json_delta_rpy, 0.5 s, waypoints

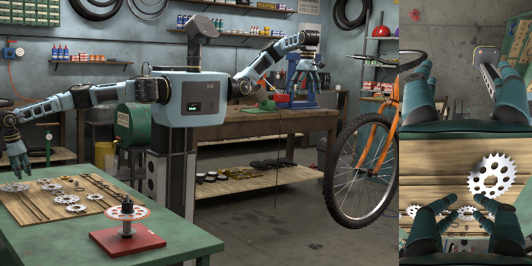R -128 -672 93, 1 23 -97, -100 0 -1, 27, tips 19 -22 131, 19 22 131, -19 22 131, -19 -22 131. L 351 368 445, 0 0 -100, 0 -100 0, 112, tips 19 66 131, 19 -66 131, -19 -66 131, -19 66 131. Base. Camera 1721 -1132 595, -81 57 -17, 57 82 4

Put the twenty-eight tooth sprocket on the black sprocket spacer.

{"right": {"position": {"x": -25.0, "y": -4.5, "z": -26.0}, "rotation": {"roll": -0.3, "pitch": 0.5, "yaw": 0.1}, "grip": 0.24, "thumb": {"thumb_x": 0.0, "thumb_y": 1.1, "thumb_z": -0.8}, "index": {"index_x": 0.0, "index_y": -1.1, "index_z": -0.5}, "middle": {"middle_x": 0.0, "middle_y": 0.0, "middle_z": 0.4}, "ring": {"ring_x": 0.0, "ring_y": -0.4, "ring_z": 0.3}}, "left": {"position": {"x": 1.0, "y": 0.1, "z": -0.5}}, "base": {"forward": 0.0, "left": -0.1, "turn_left": 0.0}}
